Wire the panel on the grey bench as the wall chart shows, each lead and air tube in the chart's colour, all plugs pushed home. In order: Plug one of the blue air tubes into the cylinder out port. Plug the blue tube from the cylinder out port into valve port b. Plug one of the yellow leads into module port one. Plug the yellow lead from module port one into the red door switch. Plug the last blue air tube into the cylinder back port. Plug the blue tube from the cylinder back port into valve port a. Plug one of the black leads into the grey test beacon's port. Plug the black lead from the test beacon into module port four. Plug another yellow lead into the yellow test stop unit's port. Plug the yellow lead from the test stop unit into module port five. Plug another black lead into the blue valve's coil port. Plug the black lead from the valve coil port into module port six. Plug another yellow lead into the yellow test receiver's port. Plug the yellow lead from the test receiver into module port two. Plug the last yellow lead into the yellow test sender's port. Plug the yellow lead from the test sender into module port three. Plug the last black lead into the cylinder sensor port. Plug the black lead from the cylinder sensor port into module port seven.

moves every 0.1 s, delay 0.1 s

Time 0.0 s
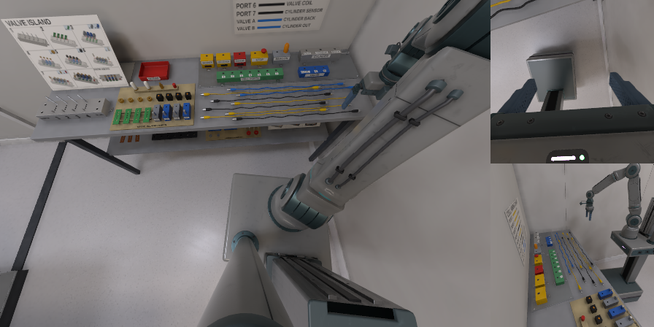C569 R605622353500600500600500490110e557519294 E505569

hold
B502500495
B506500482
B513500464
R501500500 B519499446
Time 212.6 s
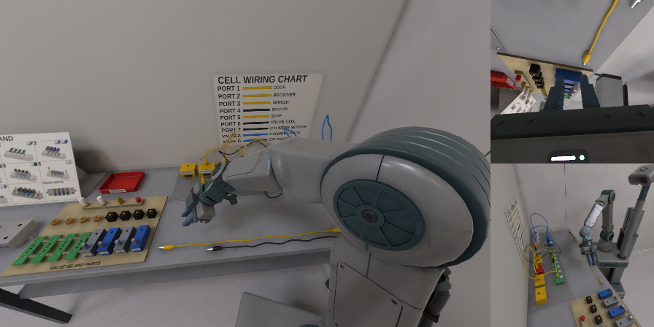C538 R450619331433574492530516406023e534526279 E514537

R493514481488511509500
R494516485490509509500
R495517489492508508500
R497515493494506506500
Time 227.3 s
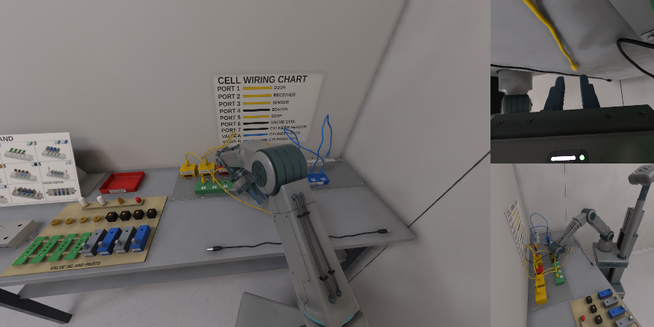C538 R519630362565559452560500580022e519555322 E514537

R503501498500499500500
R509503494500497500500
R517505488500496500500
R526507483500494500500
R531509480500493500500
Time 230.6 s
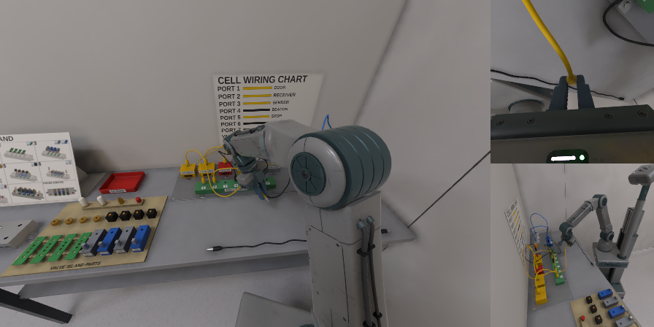C538 R517618358542589481570482569013e530533297 E514537

R469483513515508510500
R469484513515509510500
R469485514515509510500
R469485513514508510500
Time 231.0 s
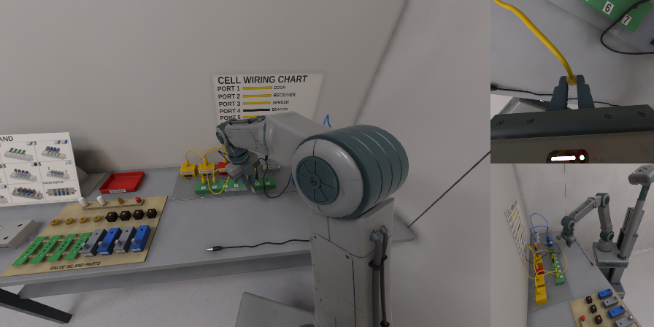C538 R505611364527596496580479556013e531531292 E514537

R469485513514508510500
R469484513515509510500
R468485513515509510500
R469485514515508510500
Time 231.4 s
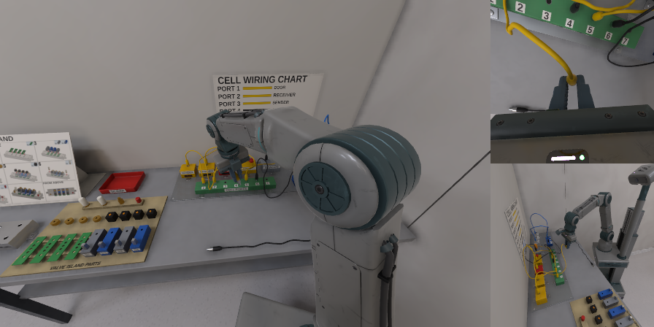C538 R492605369515598514589481541013e530530289 E514537

R472489515514508510500
R476494515515508510500
R481504517515508511500
R488513520515508511500
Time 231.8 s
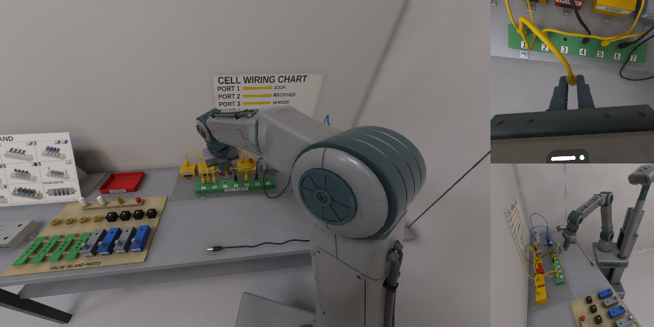C538 R481601375504594533595487527013e529529286 E514537

R494521522514509510500
R497526524513508509500
R497529525512507508500
R498532525510505506500
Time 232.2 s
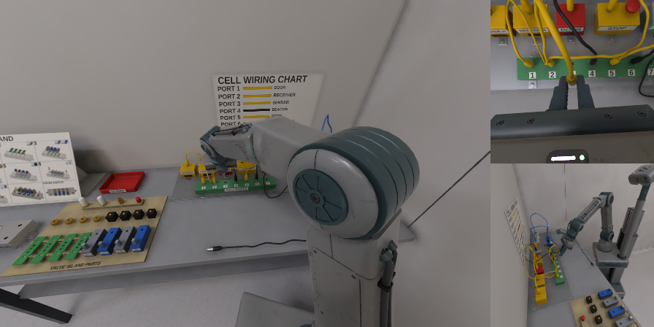C538 R478610385496586550599496514013e528529286 E514537

R499533523507503504500
R499530519504502502500
R500524514
R499516507
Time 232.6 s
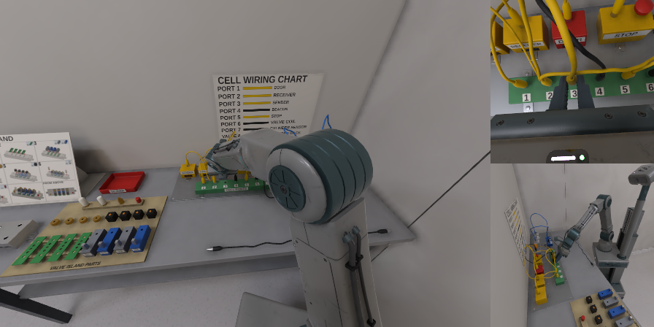C538 R477623393494581558600500509013e522533292 E514537

R500509503
hold
hold
R501500500
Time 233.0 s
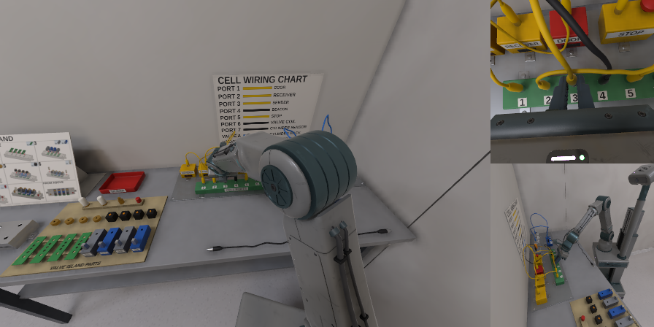C538 R477626395494581558600500509013e520535295 E514537

hold
R501501500
R501503499
R501505499
R501506499
R501506500
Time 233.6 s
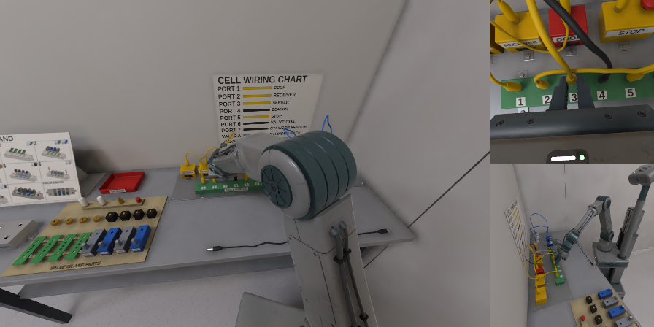C538 R477627394494581558600500509013e520535295 E514537

R501506500
R500506500
R500506500
R500506500
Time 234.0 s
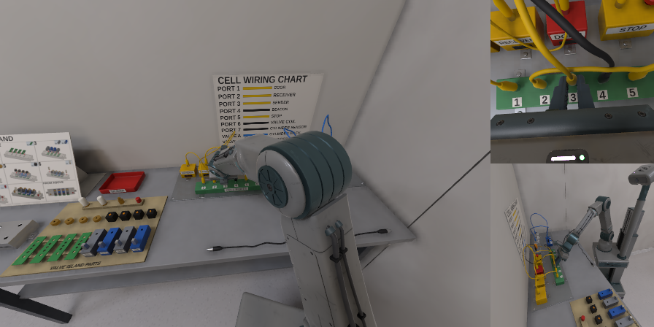C538 R477629394494581558600500509013e519535296 E514537

R501508500
R501509500
R501509500
R501511500
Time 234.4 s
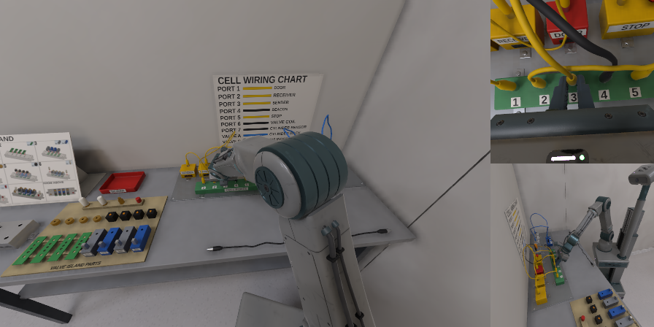C538 R477631395494581559600501509013e518536296 E514537

R501513500
R500514501
R501513500
R501516500
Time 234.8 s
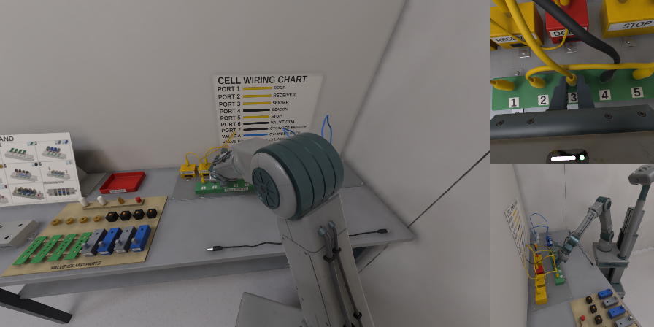C537 R477632395494580559600501509013e517536297 E514537

R499501501500500500500
R500501501498500499500
R500501501498500500500
hold
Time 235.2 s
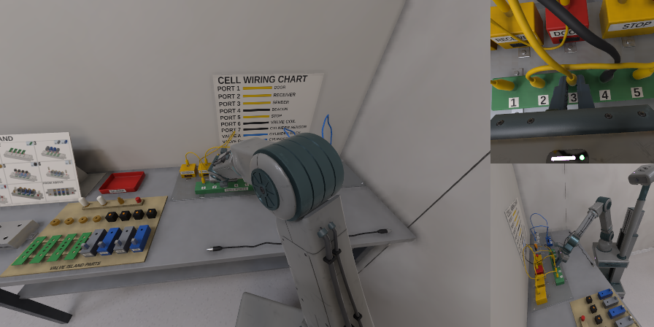C538 R477632394494581559600500509013e517536296 E514537

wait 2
R501501500
R501500500
R501499500
hold
R501498500
hold
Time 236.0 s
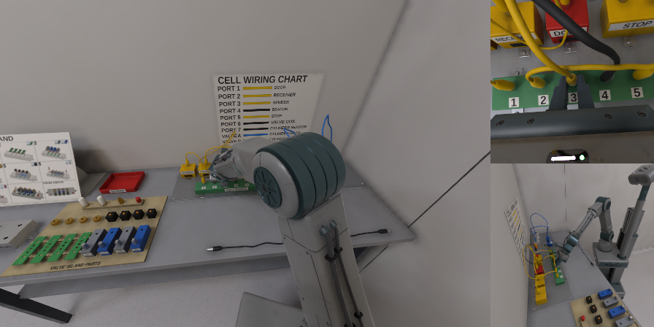C538 R477632394494581559600501509013e518536296 E514537

hold
R501498500500500499510
hold
hold
hold
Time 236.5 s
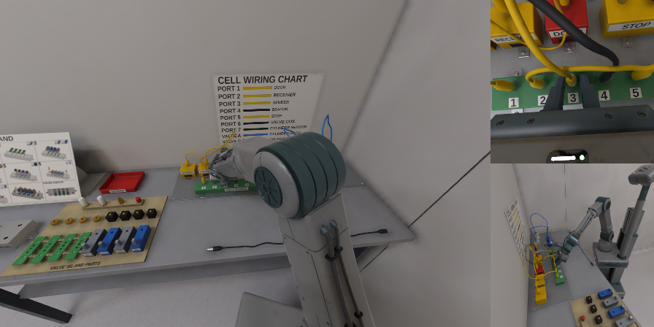C538 R477631394495581558600500509023e518536296 E514537

R500498498
R500494494
R501485489
R502476482499499500500
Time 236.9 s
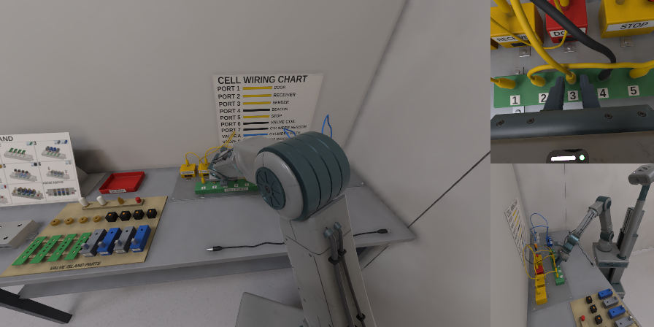C538 R477630393494581559600500509023e518535295 E514537

R503467476497498498500
R503461471495496496500
R504459470493494493500
R506460470492491490500
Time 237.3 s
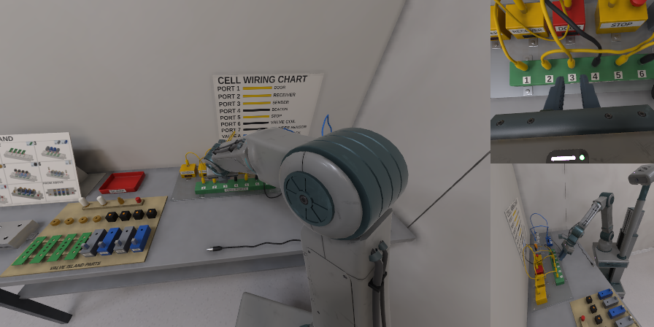C538 R479616383495584555599497514023e525530286 E514537

R512467472491490489500
R520476475490489488500
R531487479489489488500
R541497483489489488500
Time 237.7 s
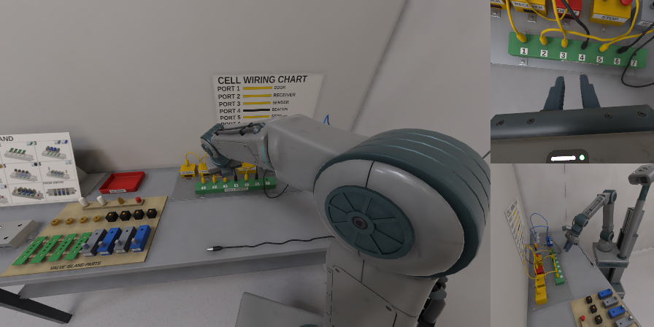C538 R485603372502590544594484529023e532526278 E514537

R548504485489489488500
R551506486490489488500
R551507486490489487500
R551507486490489487500
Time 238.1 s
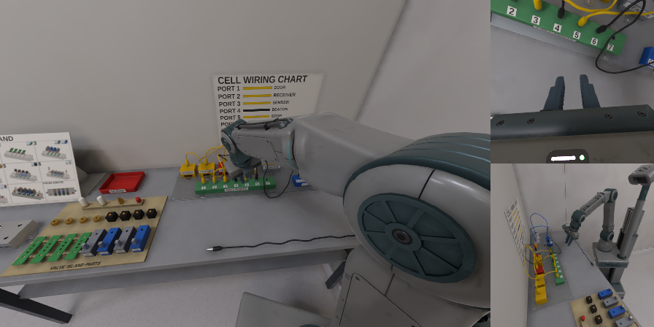C538 R504605366511594531585474546023e537524273 E514537

R551507486490489488500
R552507486490489488500
R552507486490489488500
R552507486490489487500
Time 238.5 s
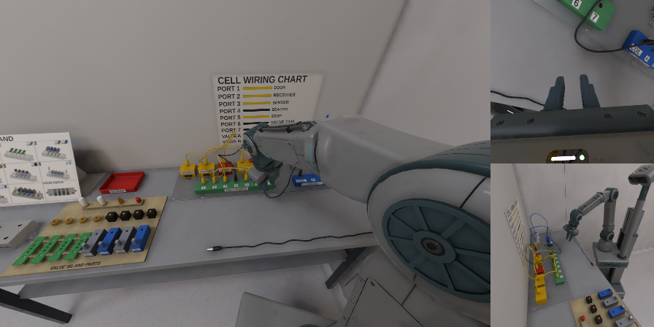C538 R525608360524595521571469563023e540523270 E514537

R552507486490490487500
R552507485490489487500
R552507486490489488500
R552507486490489488500
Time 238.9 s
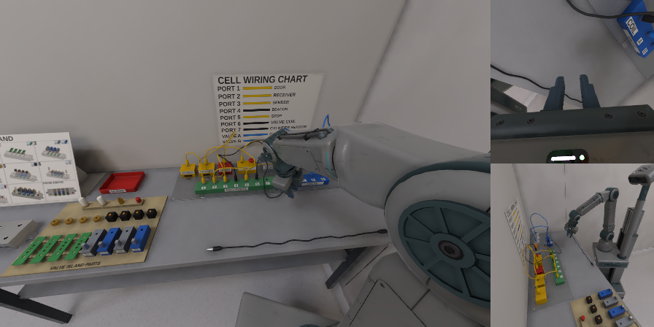C538 R547611354538592512554468578023e542523267 E514537

R551508486490489487500
R551509486490489487500
R551509486490489488500
R551510486490489488500
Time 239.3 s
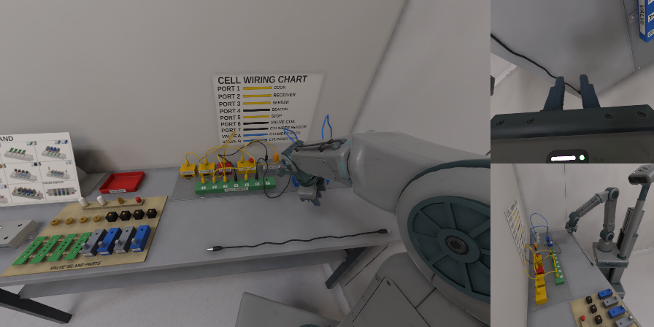C538 R568614348551586506535472589023e544523266 E514537

R550510486490489488500
R550510486490489488500
R550510487490489488500
R550510487490489488500
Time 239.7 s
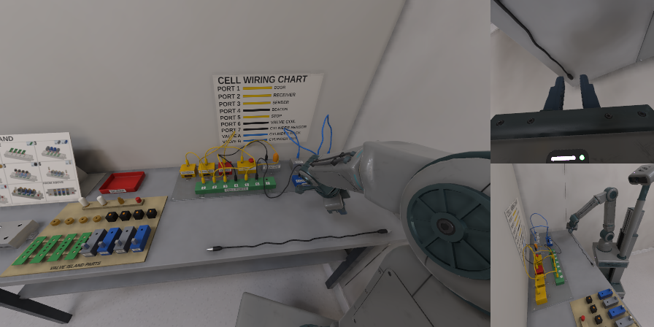C538 R589618342564577504516482597023e546523267 E514537

R549511487491489488500
R547512487491490488500
R541514489492491488500
R533516492494492490500
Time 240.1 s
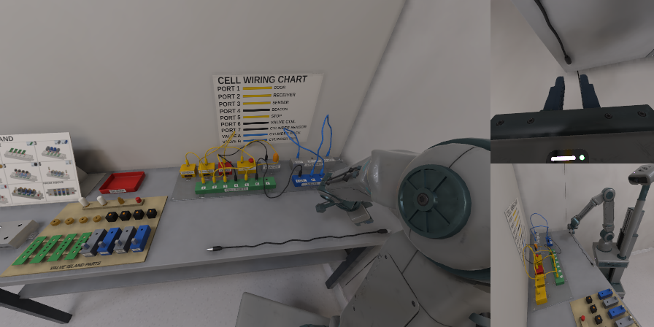C538 R609623337575566504500494600023e547524272 E514537

R522516494496494493500
R512513497498496495500
R504509499499498497500
hold
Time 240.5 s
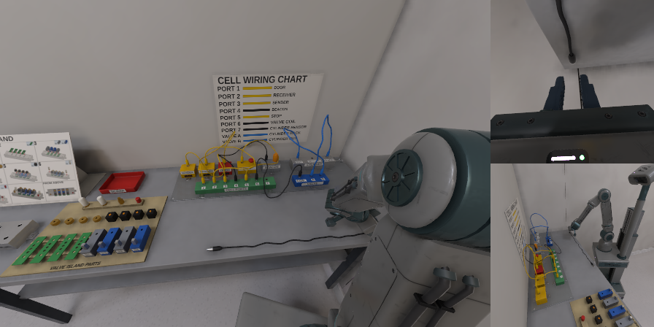C538 R617629335581559507491500600023e549525279 E514537

hold
hold
R507504501
R515508501500499500500
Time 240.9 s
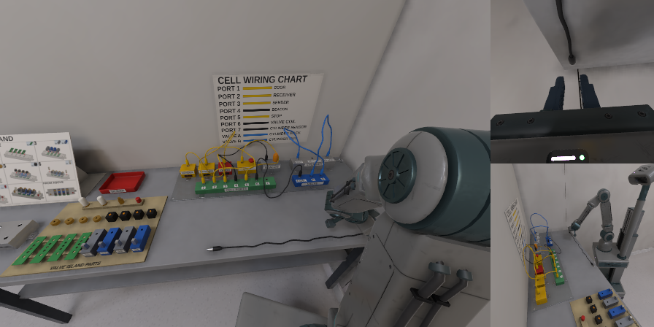C538 R617630335581558507491500600023e549526280 E514537

R525513502
R529515503
R527517503500499501500e507509525
R520517502e506509523
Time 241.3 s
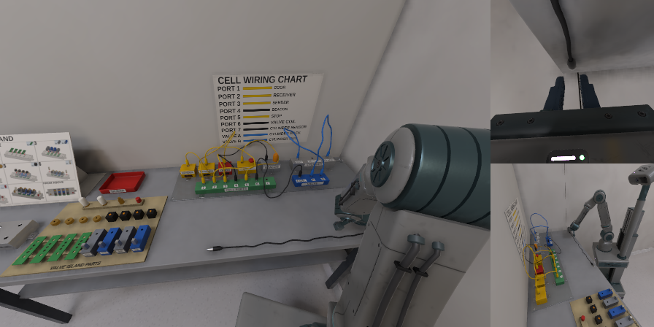C538 R627635336581559508490500600023e552528287 E514537

R510515501e505508518
R503513501
R500509500
R500505500
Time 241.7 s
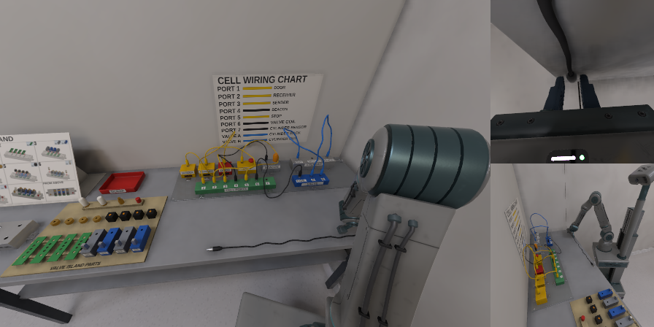C538 R631641336580559508490500599023e554531295 E514537

hold
hold
R500500500500500500477
hold
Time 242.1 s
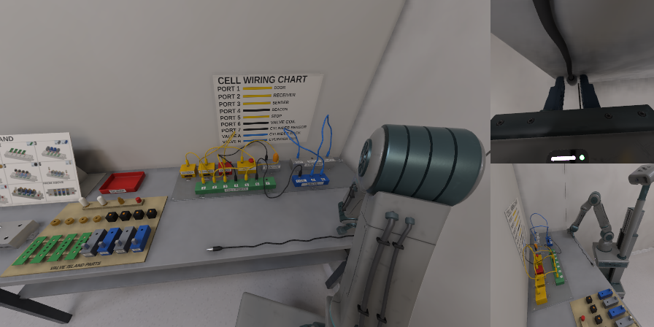C538 R631642336580559508490500599023e555532296 E514537

hold
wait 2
R500495500
R499489501501501501500
R498481503503503504500
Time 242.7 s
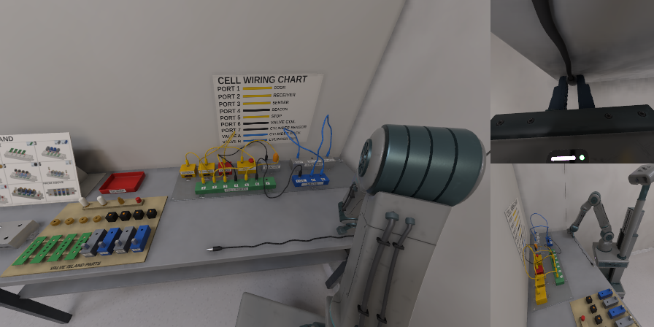C538 R631642336580559508490500599013e555532296 E514537

R497476507504506506500
R494474513506508509500
R490474520508509511500
R488475524509510512500
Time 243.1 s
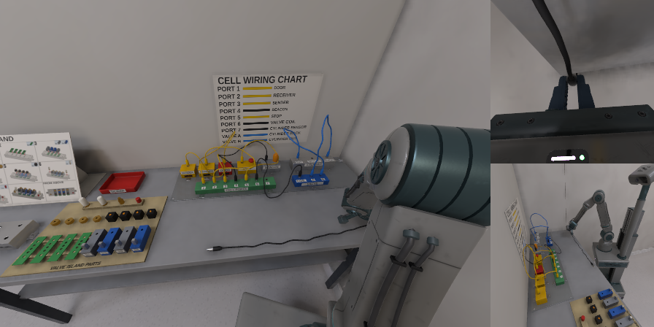C538 R629633339576565506497494600013e553528287 E514537

R487477527510511512500
R486478529510512512500
R486478529511512512500
R486479529511511512500
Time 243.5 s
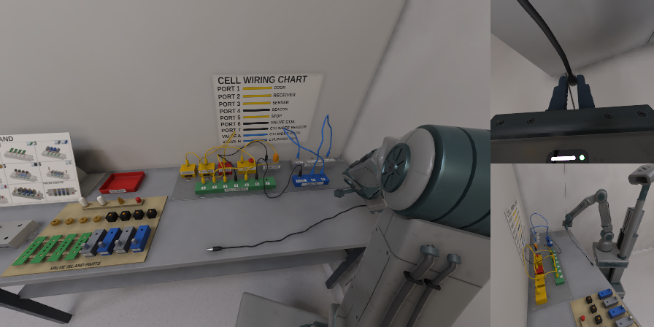C538 R624623350565576505515481597013e553527284 E514537

R486480529510511513500
R485480530510511513500
R486481531510512513500
R485481531510512512500
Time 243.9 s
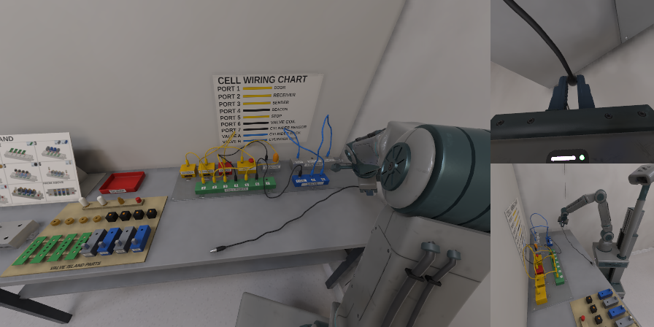C538 R618614362552585507534472590013e554527285 E514537

R485482532510511512500
R485481531510511512500
R486482531510511513500
R486482531511511513500
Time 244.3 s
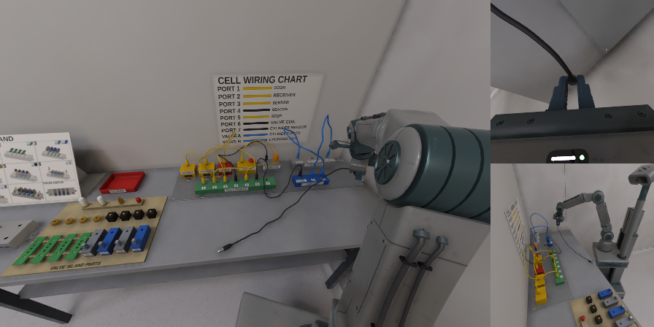C538 R612606375538592512554467578013e556529290 E514537

R485482532511511512500
R485484532511512512500
R486488533510512512500
R487493534510512513500
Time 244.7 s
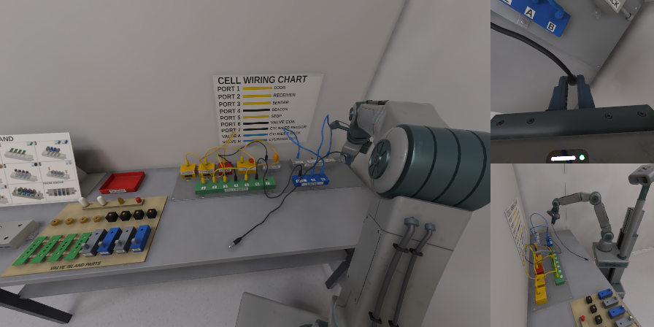C538 R606599388524595521571468563013e558532295 E514537

R487497536510511513500
R487501536510511512500
R488502536510511512500
R488503536511511512500
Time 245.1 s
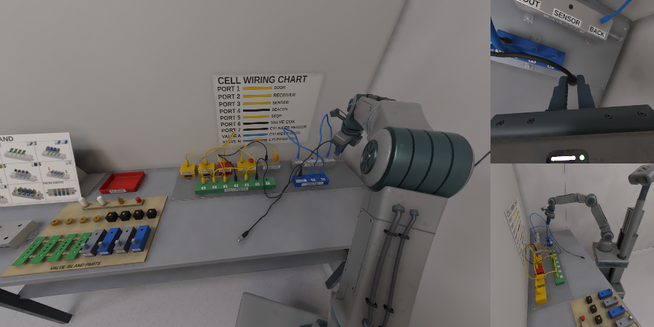C538 R600598403512594531585474545013e561536303 E514537

R489504537511511512500
R489508535511511512500
R491512533511511512500
R494518530510511512500
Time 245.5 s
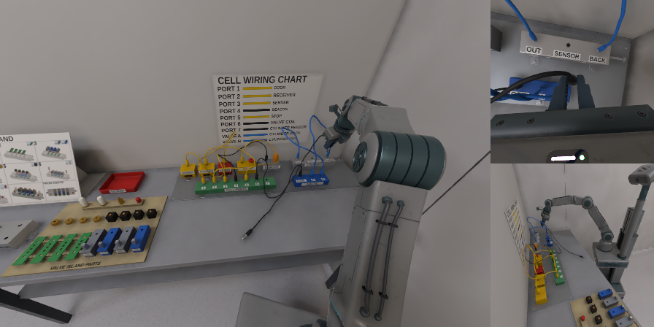C538 R596600417502590544595485528013e563541309 E514537

R496524528509510511500
R497530528508508509500
R497532526507506506500
R498530522504504504500
